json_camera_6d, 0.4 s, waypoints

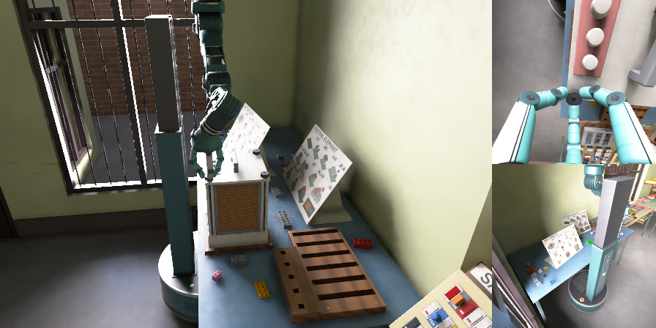R -118 35 1068, 0 89 45, 96 12 -25, 22, tips 0 -19 152, 16 9 151, -17 10 151. Base. Camera 1565, -1 -90 -44
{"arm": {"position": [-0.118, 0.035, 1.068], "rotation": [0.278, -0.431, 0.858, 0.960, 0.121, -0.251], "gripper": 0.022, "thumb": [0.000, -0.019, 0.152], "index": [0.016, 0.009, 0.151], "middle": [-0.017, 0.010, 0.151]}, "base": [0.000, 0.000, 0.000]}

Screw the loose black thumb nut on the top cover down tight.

{"arm": {"position": [-0.118, 0.035, 1.067], "rotation": [0.156, -0.443, 0.883, 0.988, 0.067, -0.140], "gripper": 0.026, "thumb": [0.000, -0.022, 0.152], "index": [0.018, 0.010, 0.152], "middle": [-0.019, 0.011, 0.152]}, "base": [0.000, 0.000, 0.000]}
